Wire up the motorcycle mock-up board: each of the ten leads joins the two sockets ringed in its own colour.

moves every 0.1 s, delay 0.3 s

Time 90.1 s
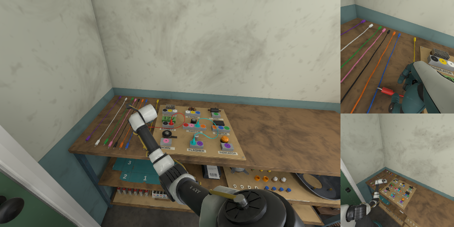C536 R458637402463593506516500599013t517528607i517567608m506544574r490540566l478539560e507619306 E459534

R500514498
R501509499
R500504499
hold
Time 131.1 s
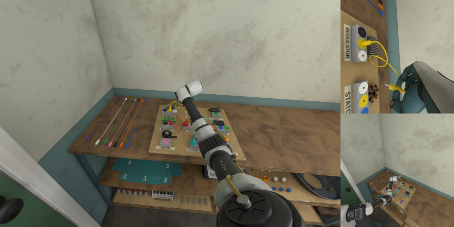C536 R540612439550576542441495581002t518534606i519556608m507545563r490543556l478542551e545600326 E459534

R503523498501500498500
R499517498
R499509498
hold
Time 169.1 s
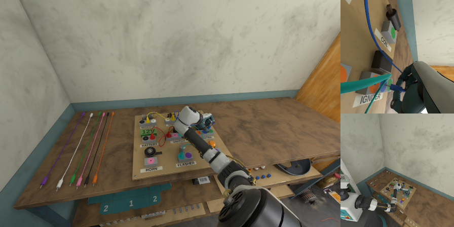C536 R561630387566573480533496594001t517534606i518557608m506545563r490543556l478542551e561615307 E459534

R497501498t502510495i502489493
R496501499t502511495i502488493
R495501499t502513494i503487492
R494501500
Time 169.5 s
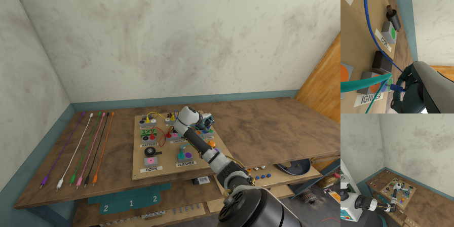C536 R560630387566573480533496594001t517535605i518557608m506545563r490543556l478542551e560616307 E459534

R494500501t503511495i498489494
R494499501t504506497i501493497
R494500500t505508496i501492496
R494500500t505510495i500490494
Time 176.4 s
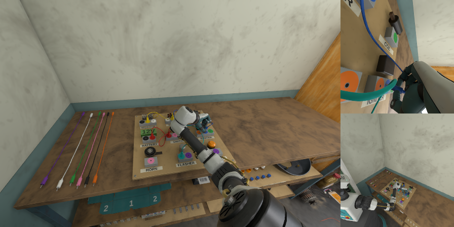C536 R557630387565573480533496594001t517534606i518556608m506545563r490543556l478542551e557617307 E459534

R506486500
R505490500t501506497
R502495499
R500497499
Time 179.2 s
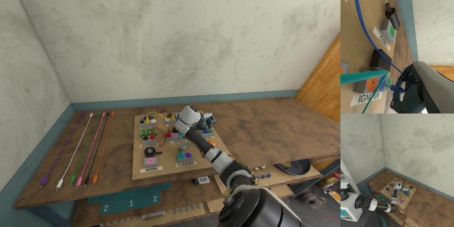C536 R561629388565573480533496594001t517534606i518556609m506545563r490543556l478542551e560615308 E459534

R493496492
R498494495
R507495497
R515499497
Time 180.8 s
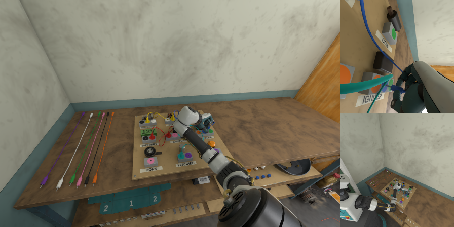C536 R560630387565573480533496594001t517535606i518556608m506545563r490543556l478542551e560616307 E459534

R496499498t502513493
R495500498t502514492i503486491
R495500499i503485491
R496501501
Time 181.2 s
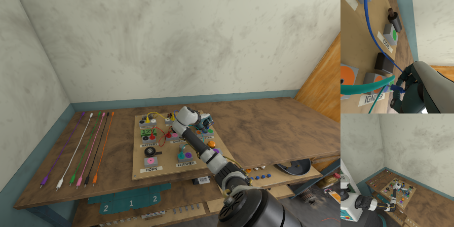C536 R559630386565573480533496594001t517535606i518556609m506545563r490543556l478542551e558617307 E459534

R496502502
R496504502
R497504502500500500500
hold
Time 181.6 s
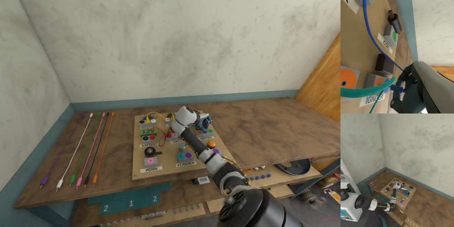C536 R557630387565573480533496594001t517535606i519557609m506545563r490543556l478542551e556617308 E459534

hold
hold
R500495499
R500490499
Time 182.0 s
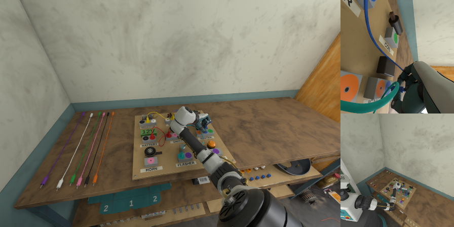C536 R557631388565573480533496594001t516535606i519557609m506545563r490543556l478542551e555618308 E459534

R502488500
R504489500t502511495i502488493
R504493499t501507497i501492495
R502496499
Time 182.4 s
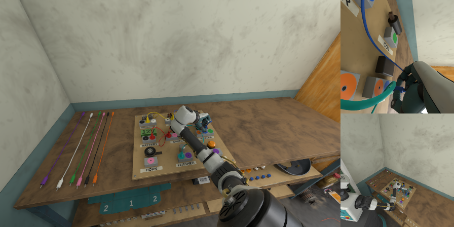C536 R557629388565573480533496594001t517535606i519556609m506545563r490543556l478542551e556617308 E459534

hold
hold
R505502498
R509505497
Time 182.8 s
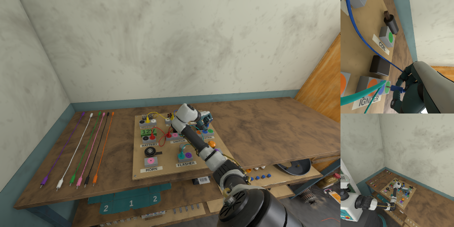C536 R558627388565573480533496594001t517534606i518556609m506545563r490543556l478542551e557616309 E459534

R508506497
R503506498
R499503499
R498502498499500500500t502508496i502491495
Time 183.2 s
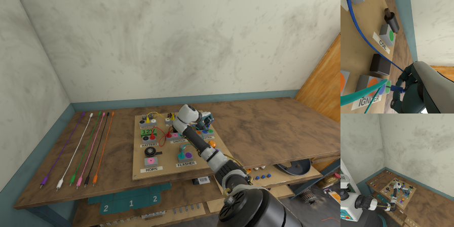C536 R561629388565573480533496594001t517534606i518556609m506545563r490543556l478542551e561615308 E459534

R497501498t502510496i502490494
R496501499t502511495i502488493
R496500498t503512494i503487492
R496500498t503514493i502486491
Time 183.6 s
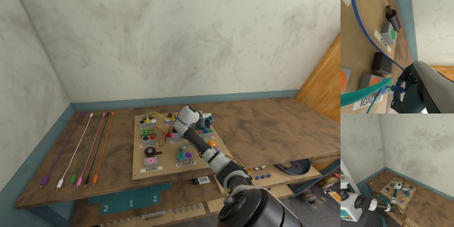C536 R561630388565573480533496594001t516535606i519557609m506545563r490543556l478542551e560616308 E459534

R496500498t504515492i501485490
R495500498t503515492
R495500498
R495500498
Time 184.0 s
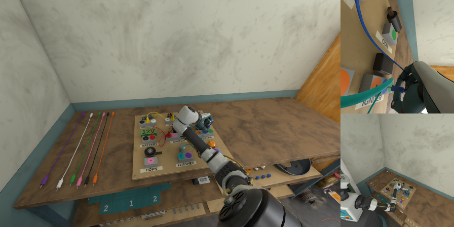C536 R560630387565573480533496594001t516535606i518556609m506545563r490543556l478542551e558616308 E459534

R496498499t503513494i503486492
R496498499t502509496i502490495
R496498498t502507497i502491496l500500499
R496499498
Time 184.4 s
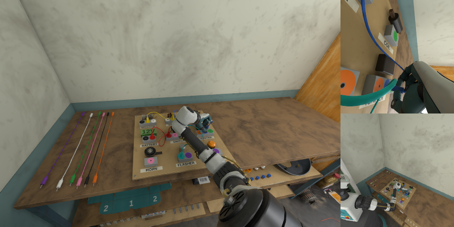C536 R558630387565573480533496594001t516535606i518556609m506545563r490543556l478542551e556617307 E459534

Rt502509496i502490494
R499500499t502510495i502488493
R499501500t502512494i502487491l500500501
R499502500t502513493i501486490
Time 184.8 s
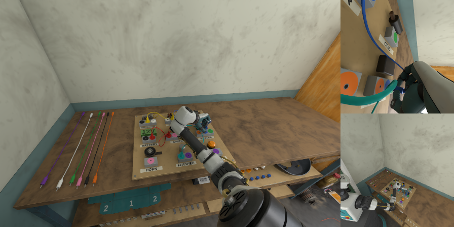C536 R557630387565573480533496594001t517535606i519557610m506545563r490543556l478542550e555618308 E459534

R499502499t502514492i499485489
Rt503515492i503484489l501500500
hold
hold
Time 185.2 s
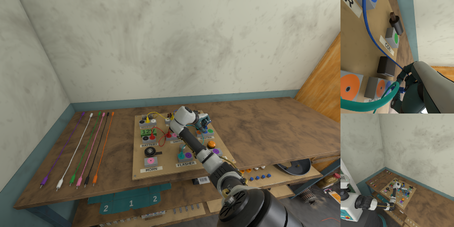C536 R557631388565573480533496594001t516535606i518557610m506545563r490543556l477542551e554618308 E459534

R500500498
Rt504522486i504478483
R500504498t506528480i506473476
R500508498
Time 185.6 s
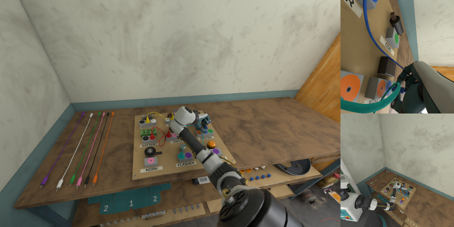C536 R557631388565573480533496594001t516535606i519557610m506545563r490543556l478542551e554618308 E459534

R500511497t506528479
R501511498
R501513497
R501513497
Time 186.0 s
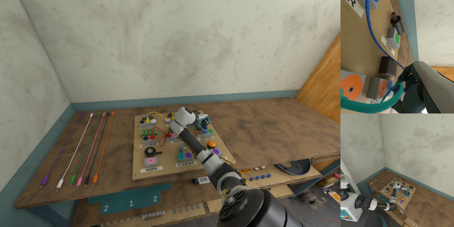C536 R557633388565573480533496594001t516536606i518558610m506545563r490543556l478542551e554619307 E459534

R500513498
R500512500
R499512499
R499513498
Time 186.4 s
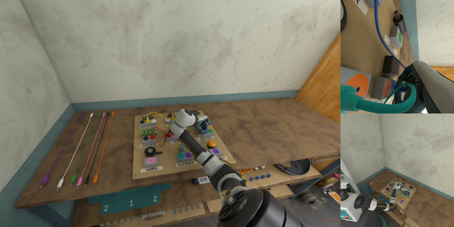C536 R557635388566573481533495594000t515537605i518558609m506545562r490544556l478542551e555619307 E459534

hold
R500513499
hold
hold
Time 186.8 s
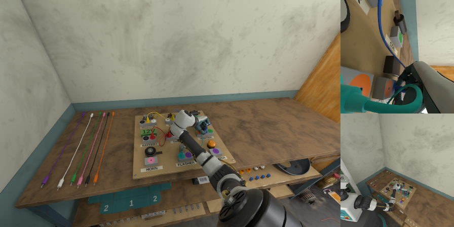C536 R557635389566573481533494594000t515537605i518558609m506545562r490544556l478542551e554620307 E459534

R500507499
R499501500
R499497500
R499494499
R499497499
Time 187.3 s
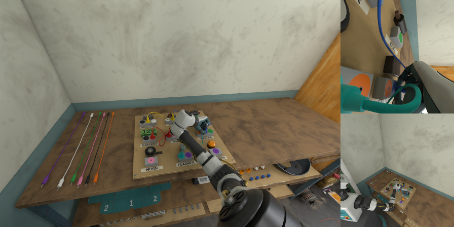C536 R557635388565573480533496594000t515536606i518558609m506545562r490544556l478542551e555619307 E459534

R499501499
hold
hold
hold
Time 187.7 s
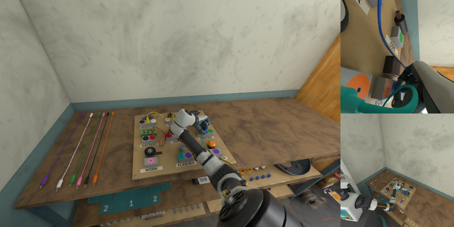C536 R557635387566573480533496594000t516536606i518558609m506545563r490544556l478542551e554619306 E459534

Rt505524483i506474479m500500501r500499501l500499501
R499500499t503510494i503489491m500499505r500498503l501498502
R499499499t501492500i499509497m500499509r500499505l500499505
R497498500t500483500i498517498m500499509r500498506l500499505
R495493500t499481501i496519500m500500508r500499505
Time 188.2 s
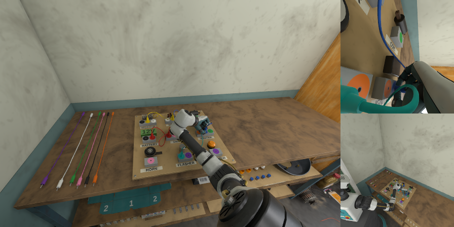C536 R557635388566573480533496594000t516536606i519558609m506544564r490542557l478541552e554619307 E459534

R493486501t500488501i498510501m500501506r500499504
R490475502t500497500r500500503l501500502
R487467502m499500500
R488460502i500499500m500500499r500500502
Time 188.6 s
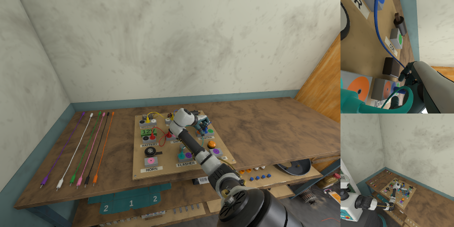C536 R555632388565573480533497594027t516518607i517576607m506544574r490540563l478540557e552619307 E459534

R490458502l500500501
R493458501
R495461500l500499501
R498476499
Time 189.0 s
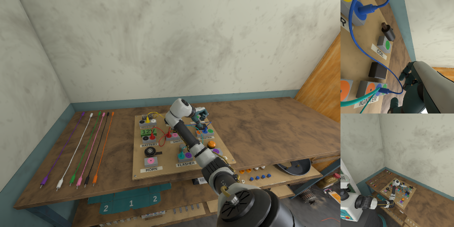C536 R550617389565573480533497594026t516519606i516575608m506544575r490540566l479540558e546615314 E459534

R500490498
hold
hold
hold
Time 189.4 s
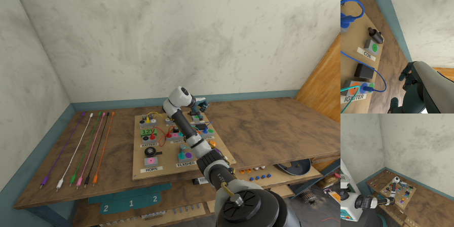C536 R549607390565573480533497594026t516519606i516575608m506544575r490540566l478539559e543612318 E459534

hold
R499499499
hold
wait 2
R503511497t501510500i501490500
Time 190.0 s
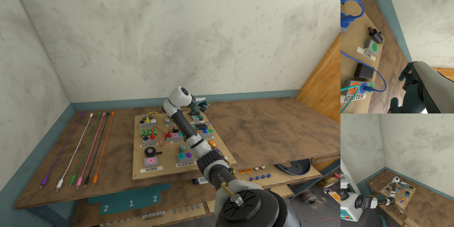C536 R549607390565573480533497594026t516519606i516575608m506544575r490540566l478539559e542612317 E459534

R506523497t501507499i501493498m500500498r500500499l501500499
R508529496t500502500i500497500m500499500r500500499l501500500
R508528496501500500500t500503499i500496499m500499500
R510525496t501510496i503485494m500500498r500500498l500500499
R512522495t501502500i501497500m500501500r500500501l500500501
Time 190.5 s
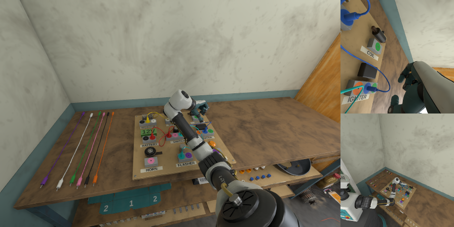C536 R551614389565573480533497594016t517525606i517568607m506544574r490540566l479539559e547615314 E459534

R512517495t501500500i500500501m500500501r500500501l500500501
R510512495t500498503i498506504
R505505497t500500501
hold
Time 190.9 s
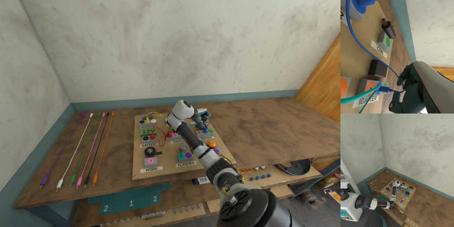C536 R556626388565573480533496594009t518529605i519562606m506544574r490540566l479539560e554617309 E459534

hold
R500498499t500505500i501495500
hold
Ri501495500
Ri500495500
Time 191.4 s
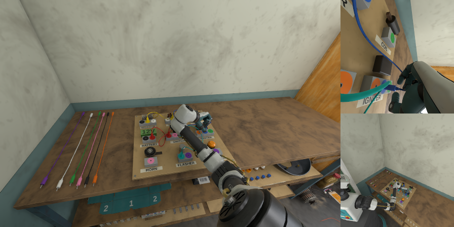C536 R557628387565573480533496594010t518529606i517565608m506543574r490540566l479539560e556617308 E459534

Rt500501500i500495500
Rt500502500i501495500
Rt500503500i500500499
Rt500504497i501494496l500500499
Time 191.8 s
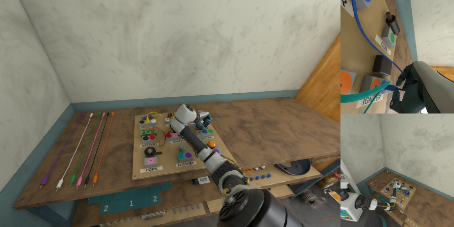C536 R557628387565573480533496594001t518534606i518558608m507543574r490540566l479539560e556617308 E459534

Rt502514491i503484489m500500497r500500497l500500498
Rt504523483i506476482l501500497
Rt504527480i506475479m500500497r500500497
Rt504528479i507474478m500500497r500500497l501501497
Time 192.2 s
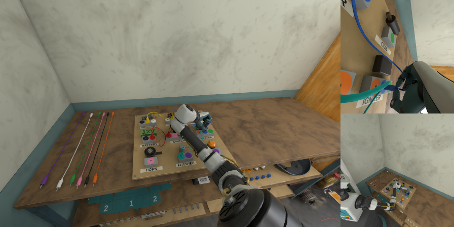C536 R557628387565573480533496594000t518535607i518557608m507543574r490540566l479539559e556617308 E459534

Ri507473477m500500497r500500497
Rm500500497r500500497l500500498
Rm500500497r500500497l500500498
R501502498
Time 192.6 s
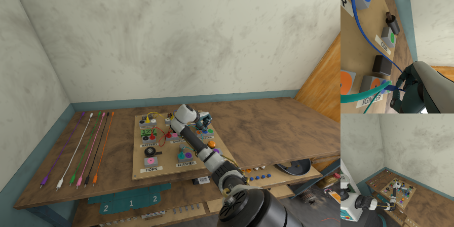C536 R557628387565573480533496594000t518535607i518557609m507543569r490540561l479540555e556617308 E459534

R502505498t504527478m500500497r500501497l500501498
R502509498
R502512497t505527478i507472476m500501497l500501498
R497512497499499501500t506523483i506476481r499501499l500501499
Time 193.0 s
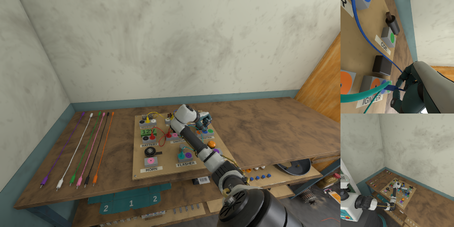C536 R557628387566573481533495594000t517536607i518557609m507543566r490540559l479540553e556617308 E459534

R497513496m500501499
R497515499i506476481r500502499
R497515502t506523482i506475480
R495515501
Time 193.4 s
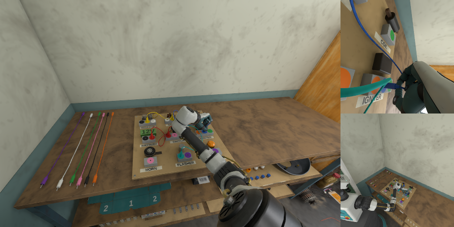C536 R559629388565574482533494594000t516543604i519551606m507544563r490541556l478541551e558617308 E459534

R493516498
R494516498i506475479
R496516499
hold
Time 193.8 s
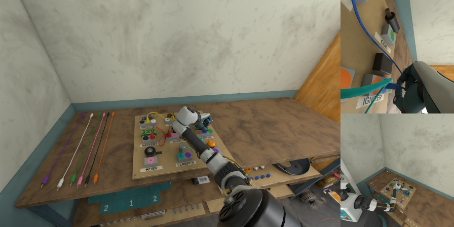C536 R559630389565574482533493594000t515543604i519552607m507545563r490543556l478542551e558617309 E459534

hold
R494508500t506519485i505478483m500500501r499500501
R492501501t503504496i501494494m500498503r500499504l500499501
R492499501t501485502i498516500m500500506r500498508l501498506
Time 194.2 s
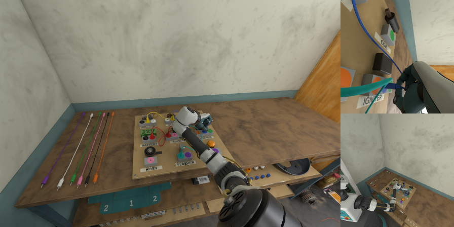C536 R559630389565574482533493594000t515543604i519552607m507545563r490543556l478542551e558617309 E459534

R491498501t500479502i497524501m500499507r500499505l500498505
R489492501t502476502i497525501m499500506l500499503
R489484501i499512501m499500506r500500502l500500502
R489475501t501495500i500502500
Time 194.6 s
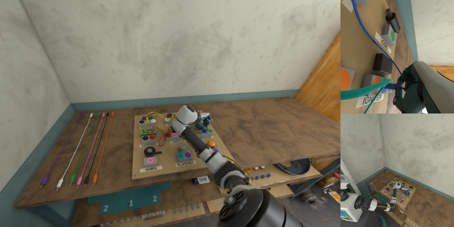C536 R557629388564574481533496594002t515535606i518560606m507544567r490541562l479540555e555617308 E459534

R489467502r500500502
R489460502r500500502l500500502
R490458502r500499501
R493458501r500499501l501500501
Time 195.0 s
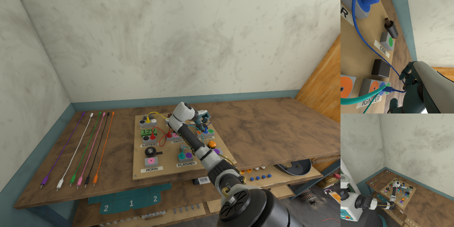C536 R553622388565573481533496594028t517517607i516576608m506544574r490541564l478539558e550616312 E459534

R495462500
R498476499
R500491498t500501500
hold
